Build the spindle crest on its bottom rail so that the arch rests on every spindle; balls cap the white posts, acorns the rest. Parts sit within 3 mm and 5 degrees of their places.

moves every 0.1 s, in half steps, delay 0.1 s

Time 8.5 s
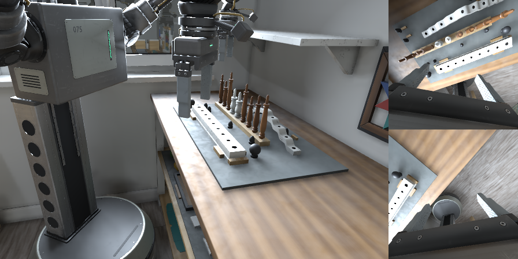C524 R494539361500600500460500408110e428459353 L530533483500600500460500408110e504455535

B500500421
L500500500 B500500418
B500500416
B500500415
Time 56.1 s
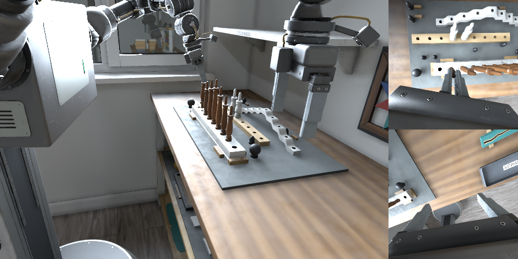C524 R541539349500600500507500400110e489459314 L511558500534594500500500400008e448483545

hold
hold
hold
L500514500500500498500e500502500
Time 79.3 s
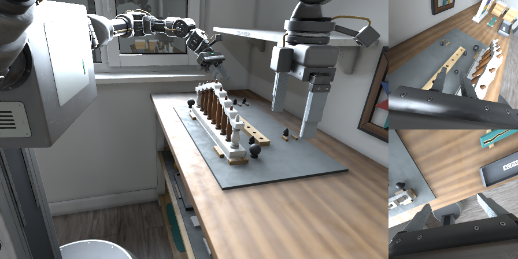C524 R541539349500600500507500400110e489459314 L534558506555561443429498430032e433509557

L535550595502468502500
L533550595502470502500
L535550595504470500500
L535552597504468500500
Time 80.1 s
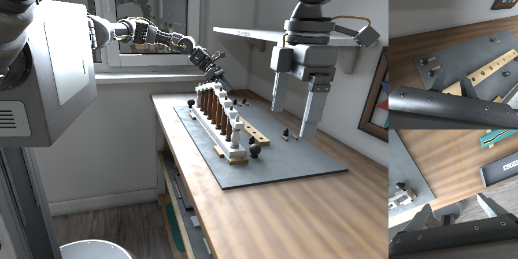C524 R541539349500600500507500400110e489459314 L547579546572564473465499406032e437515556

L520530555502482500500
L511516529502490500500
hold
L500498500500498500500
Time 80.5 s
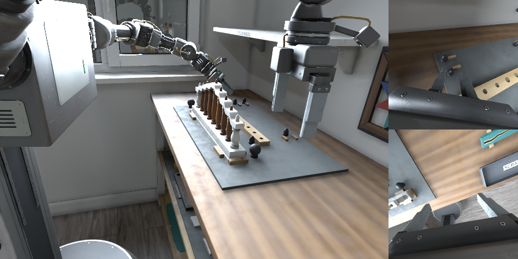C524 R541539349500600500507500400110e489459314 L550584554574564480473500404032e439517555

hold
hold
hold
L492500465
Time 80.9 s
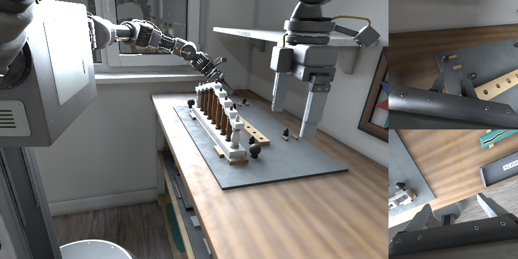C524 R541539349500600500507500400110e489459314 L550583553574564480474500403032e439517555

L482500429
L478498415
L481498425
L489500454
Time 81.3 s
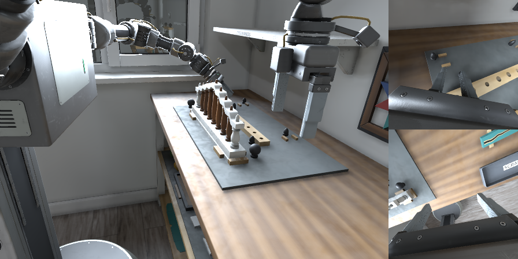C524 R540539349500600500507500400110e489459314 L547583540574564480474500403032e436517556

hold
hold
hold
L508518497
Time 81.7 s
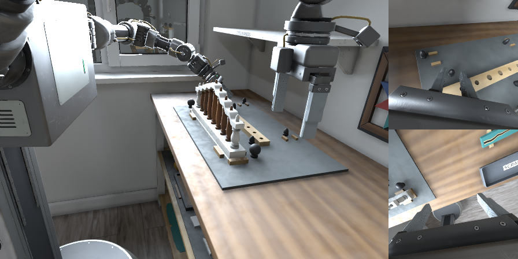C524 R541539349500600500507500400110e489459314 L546584537574564480474500403032e436517556

L517538494
L521550492e536518486
L521546494e532514486
L512528497
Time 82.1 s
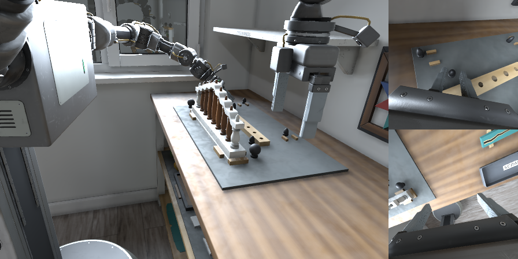C524 R541539349500600500507500400110e489459314 L549591536574564480474499404032e442520554

hold
hold
L500498500500500500468
L500500500
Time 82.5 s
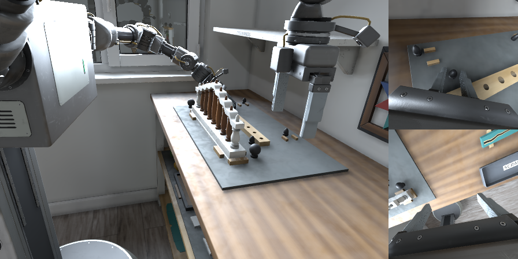C524 R540539349500600500507500400110e489459314 L550594535574564480474500403032e442521554

hold
hold
L498494498
L497464496
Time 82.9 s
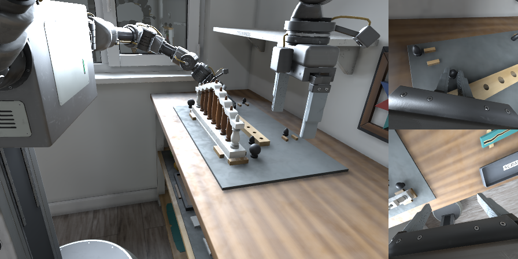C524 R541539349500600500507500400110e489459314 L550593535574564480474499404019e442521554

L491432491500502500500
L473416473500510500500
L456416450500520500500
L445422439500526500500
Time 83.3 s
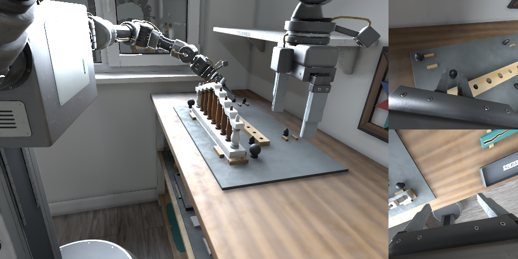C524 R541539349500600500507500400110e489459314 L547580531573564476470500405019e435515556

L439428434500528500500
L438428432500528500500
L436428430500528500500
L436430430500530500500
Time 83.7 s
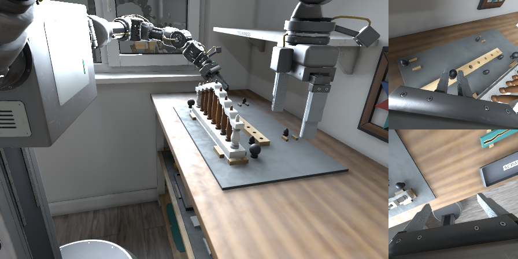C524 R541539349500600500507500400110e489459314 L535565517568564463452500412019e427511559

L434434432500530500500
L423442438500530502500
L416458446500528502500
L426490463498522500500
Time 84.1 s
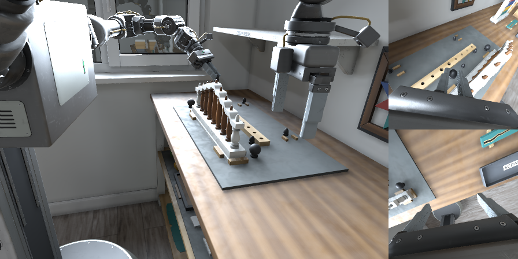C524 R541539349500600500507500400110e489459314 L520552504559564451436501424019e419509560

L446520477498514500500
L471524490
hold
hold
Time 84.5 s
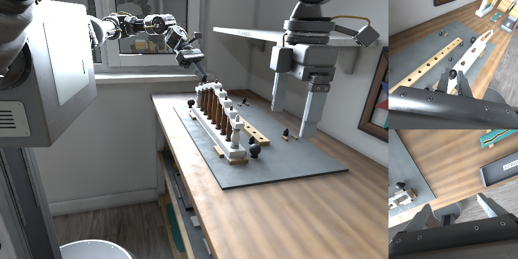C524 R541539349500600500507500400110e489459314 L511554500555564446430500429019e414511561

hold
L498508500
L498516500
L498522500
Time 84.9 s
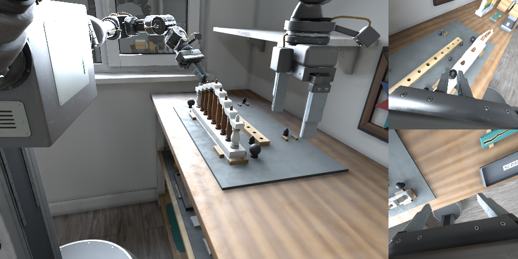C524 R541539349500600500507500400110e489459314 L510556500554564446429500429019e414511561

L500520500
L500512500
hold
hold
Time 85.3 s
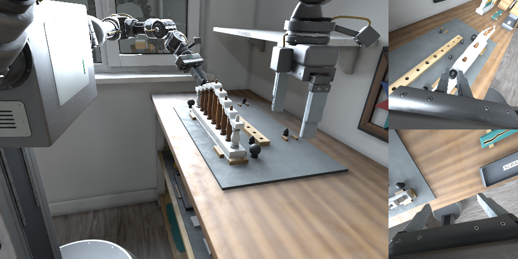C524 R541539349500600500507500400110e489459314 L510558500555564446429500429019e414512561

L500500500500502500510
hold
hold
hold
L498496502
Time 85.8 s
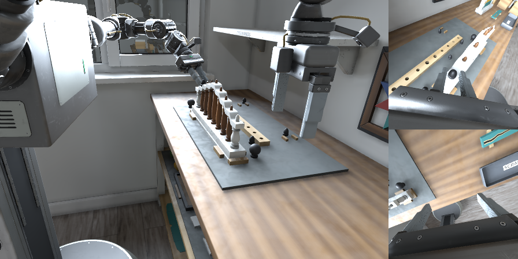C524 R541539349500600500507500400110e489459314 L510559500554564445429500430029e414512561

L493474511
L485454524502498502500
L478474550509492511500
L475510574516488520500
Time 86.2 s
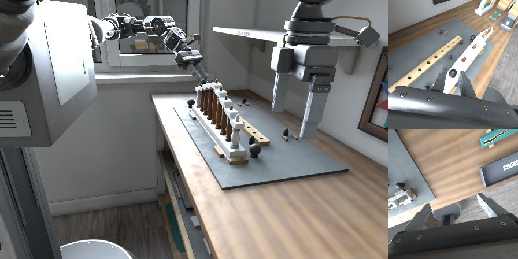C524 R541539349500600500507500400110e489459314 L508553505553567448430500428029e411511561

L475538588519486522500
L477550592519486524525
L475556590519484524500
L476562582521484525500
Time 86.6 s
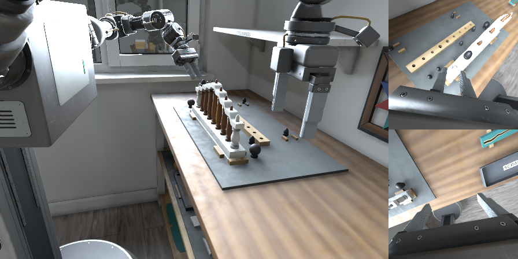C524 R541539349500600500507500400110e489459314 L503560521547579460437498422030e410511561

L480572566521486525500
L484580550521486527500e531492496
L490578531517486522500e533492494
L494568517516488518500
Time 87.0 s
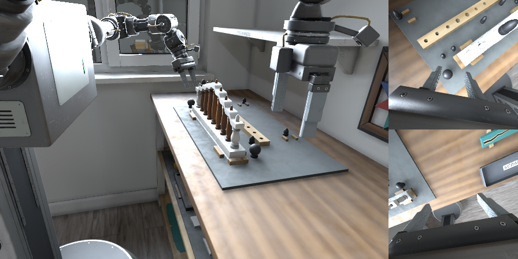C524 R541539349500600500507500400110e489459314 L499575534535591476446498416054e416510561

L495542507
L498516502503498504500
hold
hold
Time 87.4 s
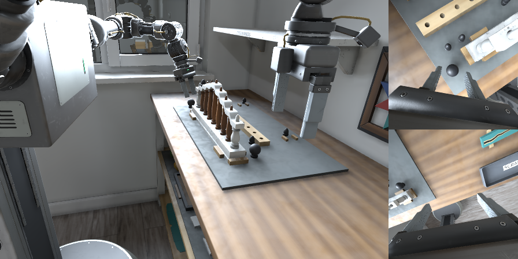C524 R541539349500600500507500400110e489459314 L498583535530594482449499414054e419511560

L502520498
L507542495
L509554495
L509550495
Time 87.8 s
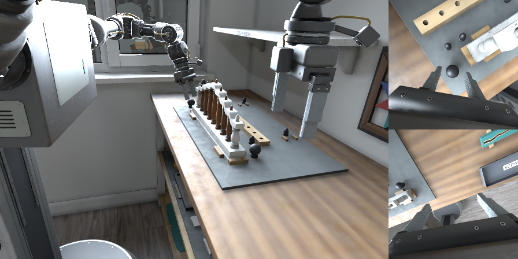C524 R541539349500600500507500400110e489459314 L499590534529594482450499414054e421512560

L504532497
hold
hold
L500498498500500500460
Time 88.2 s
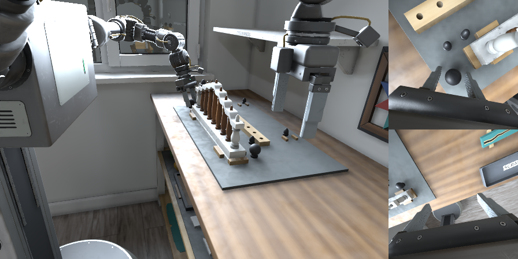C524 R541539349500600500507500400110e489459314 L500594534529594482449499414054e422513560

L500498498500500500460
L500500500500500500460
L500500500500500500464
L500494500
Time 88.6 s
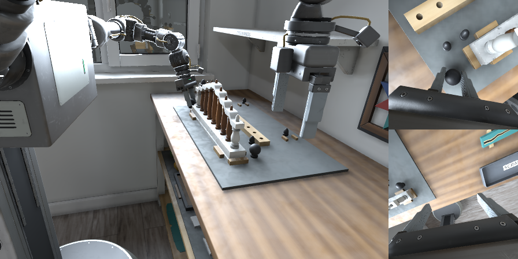C524 R541539349500600500507500400110e489459314 L500594534529594482449499414034e422513560

L500468500
L500438500
L500416498502510500500
L499406494502522500500
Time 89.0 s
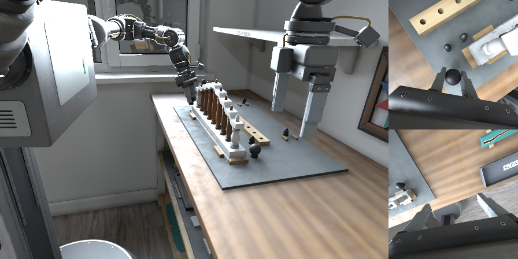C524 R541539349500600500507500400110e489459314 L500583534529594482448500415033e421511560

L504408480500530500500
L510418465500532500500e529466491
L516428448500534500500e540456487
L520440438500534502500e549450482
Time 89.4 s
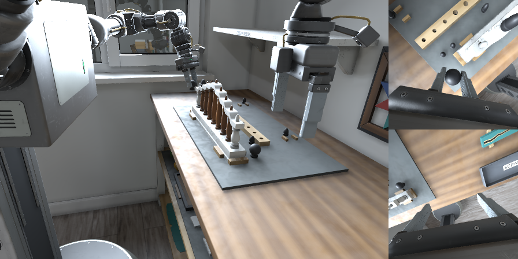C524 R541539349500600500507500400110e489459314 L501567529526594477432500426033e426504559

L525446426500536502500e553442476
L525452426500534500500e550436472
L522472436500528500500e541454477
L513496455500518500500e530478483
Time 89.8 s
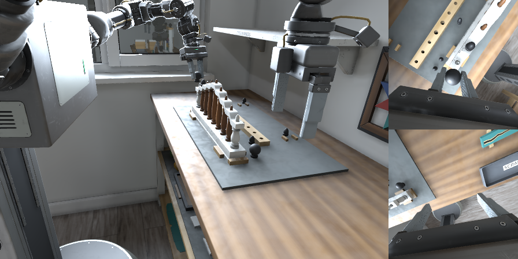C524 R541539349500600500507500400110e489459314 L507556513518594471415500447033e436492554

L507508477498508500500
hold
hold
hold
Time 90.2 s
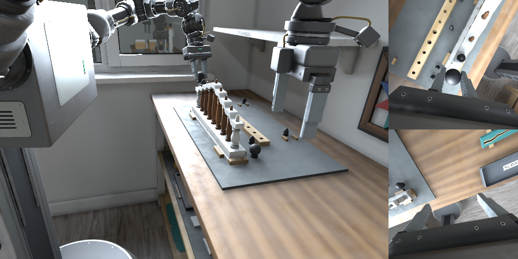C524 R541539349500600500507500400110e489459314 L508557510517594470413500450033e438492553

L498510500
L498522500
L498530500
L498528500
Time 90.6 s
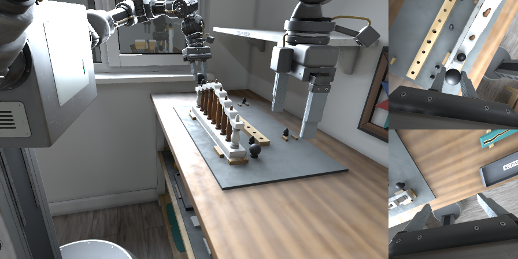C524 R541539349500600500507500400110e489459314 L508561510517594470413500450033e438494553

L498516500
L500506500
L500500500
hold
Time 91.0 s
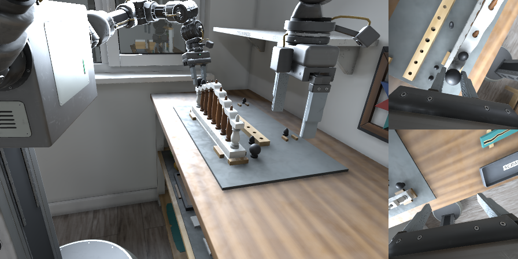C524 R541539349500600500507500400110e489459314 L508563510517594470413500450033e438495553

L500500500500502500519
hold
hold
hold
hold
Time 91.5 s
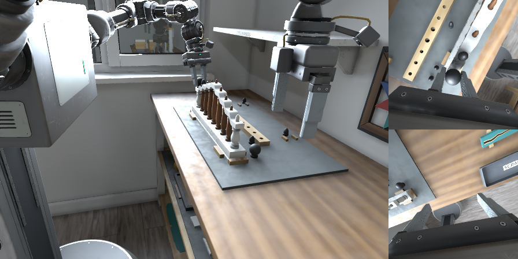C524 R541539349500600500507500400110e489459314 L508563510517594470413500451033e438495553

hold
hold
hold
L500494500
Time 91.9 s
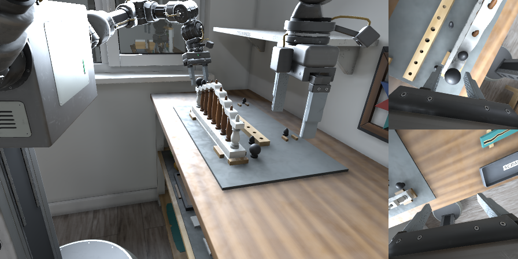C524 R541539349500600500507500400110e489459314 L508563510517594470413500451052e438495553

L497464506
L501434512500498500500
L530424518497490496500
L564434520493482491500e516470486
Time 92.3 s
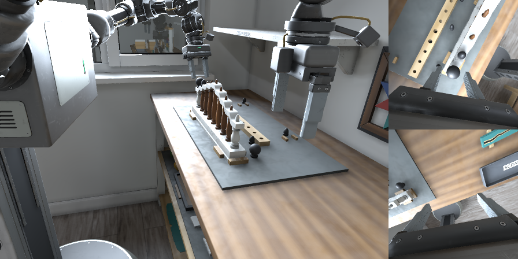C524 R540539349500600500507500400110e489459314 L511551513521593469415501447052e438491553

L593454527490476487500e526480483
L605474535488472484480e530496485
L601504544486468482500e525516493
L590528555486468482500
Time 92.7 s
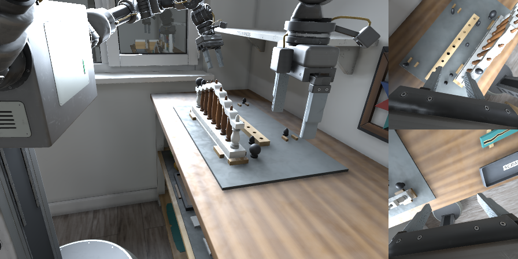C524 R541539349500600500507500400110e489459314 L532547521537587467428504431041e444489550

L575552563488468482500
L564564568488470482500
L558572569488470482500
L556574571488470482500
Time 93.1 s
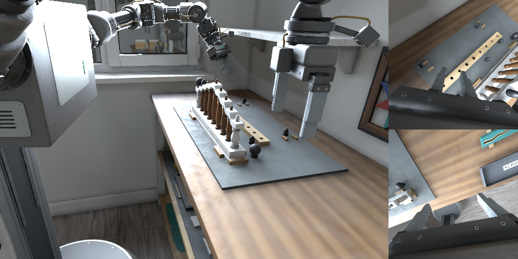C524 R541539349500600500507500400110e489459314 L545560535553579469445505417032e445499551

L554572569488472482500
L554574571488472484500
L556574571488470484500
L554572571488470484500
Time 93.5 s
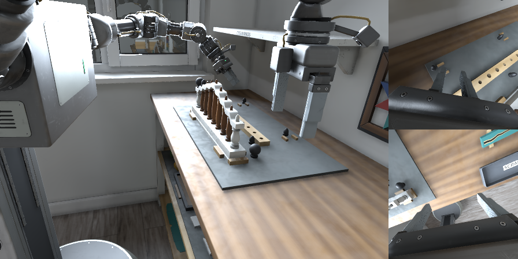C524 R541539349500600500507500400110e489459314 L556575550567570475463502407032e449511551

L547562560490474485500
L535550546493480487500
L519528526
L505510511
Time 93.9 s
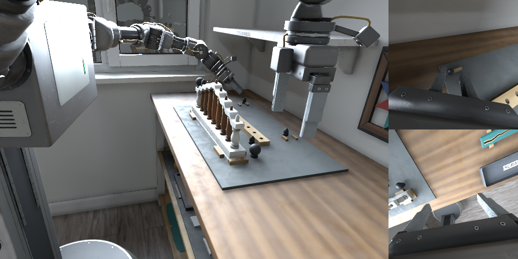C524 R541539349500600500507500400110e489459314 L562583558574565479473500404032e453520548

hold
L498500498500498500500
L500500500
hold
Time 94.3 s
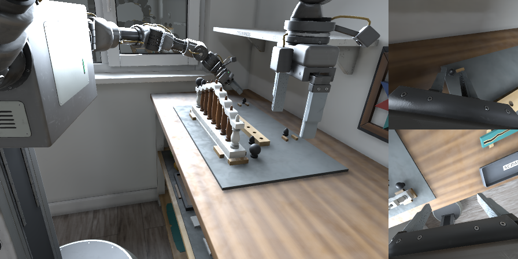C524 R541539349500600500507500400110e489459314 L562583558574564480474500403032e453520548

L502504500
L509520495
L517538492
L523548493
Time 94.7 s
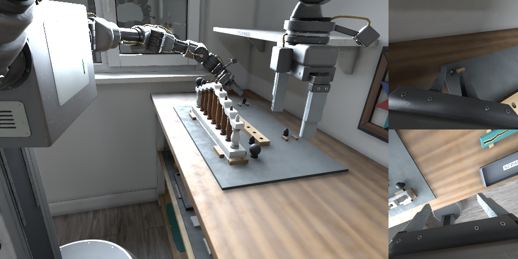C524 R540539349500600500507500400110e489459314 L564587557574564480474500403032e456523546

L521546492
L513528495
hold
hold
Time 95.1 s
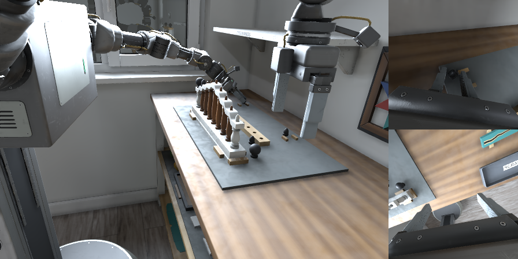C524 R541539349500600500507500400110e489459314 L567594557574564480474500403032e460528543

L500498500500500500468
hold
hold
hold
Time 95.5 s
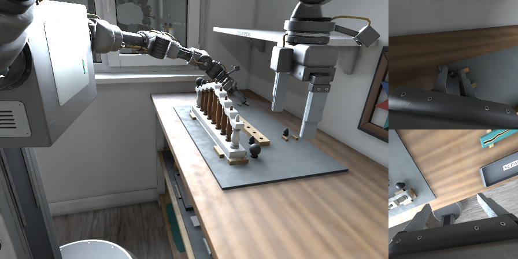C524 R541539349500600500507500400110e489459314 L567594557574564480474500403020e460528542

hold
hold
L498494500
L495464495e488472517
L488432484500502500500e471448527
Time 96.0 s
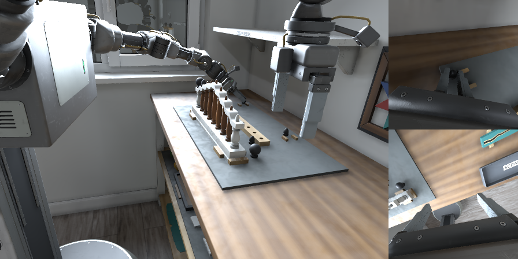C524 R541539349500600500507500400110e489459314 L567591556574564480474500403019e459525544

L467422460500510500500e451440538
L446432433500516500500
L435442420498520500500
L432450415498520500500
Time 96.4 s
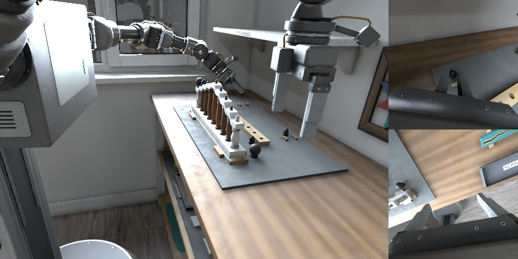C524 R540539349500600500507500400110e489459314 L558577545572564474466500406019e447515552

L432452413498522500500
L432452413500520500500
L432452413500520502500
L432452413500520502500
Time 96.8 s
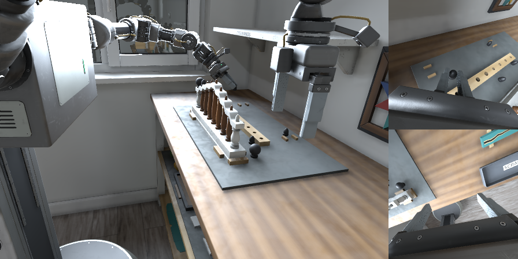C524 R541539349500600500507500400110e489459314 L544567527568564464453500411019e435511557

L430452413500522500500
L430452415500520500500
L430452413498520500500
L432450413498520502500e475484507
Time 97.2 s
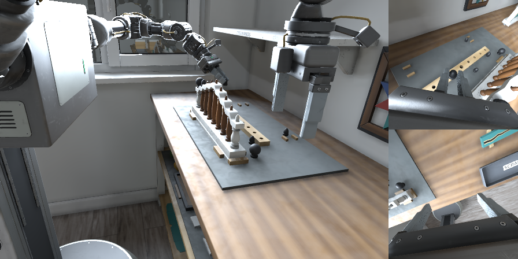C524 R541539349500600500507500400110e489459314 L532558511563564457443501418019e427510559

L432452415500520502500
L433456417500520500500
L444476429500518500500
L456496446498514502500
